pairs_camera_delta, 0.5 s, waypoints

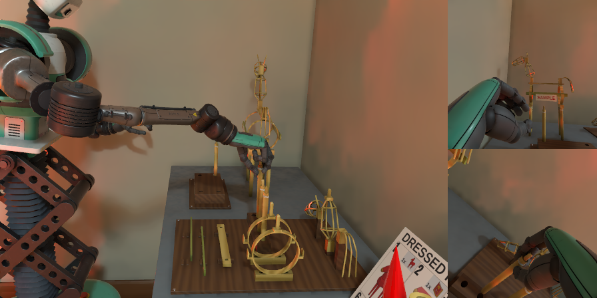R 99 58 1084, 29 90 32, 93 -35 15, 6, tips 16 37 123, 24 59 125, 6 57 125, -10 43 56, -21 40 53. L -303 -76 1493, 82 48 -32, -56 80 -22, 13, tips 15 -33 124, 21 -61 125, 4 -61 125, -12 -62 122, -28 -63 109. Base. Camera 524, 4 -96 -26

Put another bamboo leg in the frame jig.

R: position x=-80 y=-62 z=+149 rotation rx=+0.2 ry=-6.5 rz=-0.6 grip=-6 thumb thumb_x=+2 thumb_y=+9 thumb_z=-3 index index_x=-1 index_y=-5 index_z=-2 middle middle_x=+0 middle_y=-3 middle_z=-1 ring ring_x=+0 ring_y=+0 ring_z=+0 little little_x=+0 little_y=+1 little_z=+0 | L: position x=+0 y=+0 z=+0 grip=+1 thumb thumb_x=+0 thumb_y=+0 thumb_z=+0 index index_x=+0 index_y=+0 index_z=+0 middle middle_x=+0 middle_y=+0 middle_z=-1 ring ring_x=+0 ring_y=+1 ring_z=+0
